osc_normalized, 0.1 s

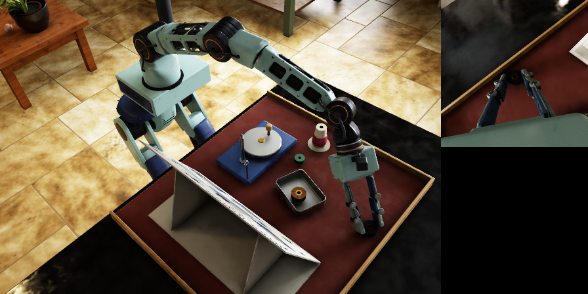R 868 -26 960, 59 -27 -76, -42 -91 -1, 38. Base. Camera 1051 -626 1853, -52 44 -73, 70 71 -8

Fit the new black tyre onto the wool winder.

[-0.004, 0.002, 0.030, 0.000, -0.001, -0.007, 0.99, 0.000, 0.000, 0.000]
